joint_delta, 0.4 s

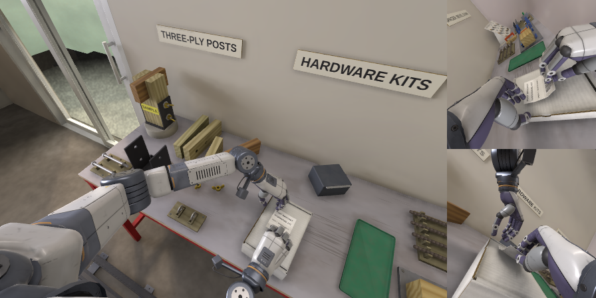R joints -4 9 -58 92 89 80 -82, 428 -57 109, 75 -29 -60, 56 -21 80, 0, tips 15 41 123, 21 53 125, 4 53 125, -12 49 121, -28 51 109. L joints 48 20 -67 78 80 -55 -48, 518 -30 113, 0 -8 -100, -3 100 -8, 30, tips 15 -24 124, 21 -69 125, 4 -69 125, -13 -70 121, -27 -71 109. Torso joints 845. Base. Head 17 46. Camera 127 25 758, 67 21 -72, 30 -96 0

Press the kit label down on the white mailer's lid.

R490497541564609459413518t500487500i500511500m500510500r500512500l500516500 L495472490490476512521499t500500500i500500500m500500500r500500500l500500500 B500500500
